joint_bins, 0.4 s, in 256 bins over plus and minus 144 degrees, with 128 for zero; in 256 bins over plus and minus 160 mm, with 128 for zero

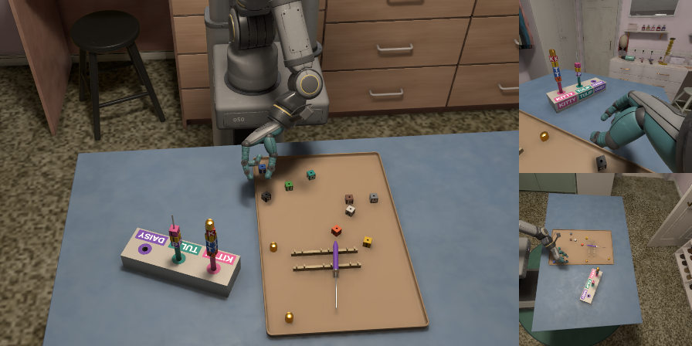R joints -10 9 10 136 96 -51 10, 460 -15 932, 66 -1 -75, 0 -100 2, 14, tips 13 21 104, 13 58 105, 5 37 62. Torso joints 516. Base. Camera 1356 -87 1852, -70 6 -71, 8 100 0

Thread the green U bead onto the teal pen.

123 129 132 132 130 127 131 44 128 128 128 128 128 128 128 128 128 128 128 128 128
